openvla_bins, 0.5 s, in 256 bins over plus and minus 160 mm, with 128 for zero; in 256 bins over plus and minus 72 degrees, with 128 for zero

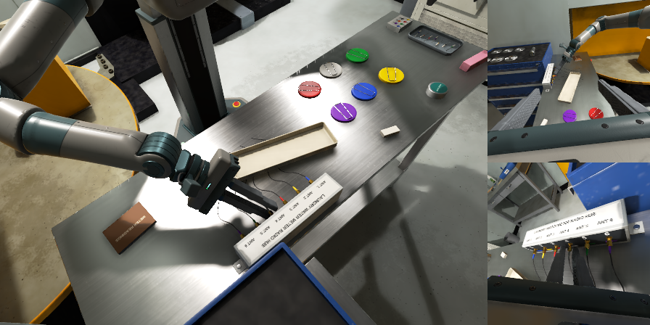R 54 103 604, 83 45 33, -55 77 32, 15. L 327 -369 563, -68 73 7, -64 -64 43, 128. Camera 600, -10 -54 -84

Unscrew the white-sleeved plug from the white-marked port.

128 129 128 134 135 123 1 128 128 128 128 128 128 255
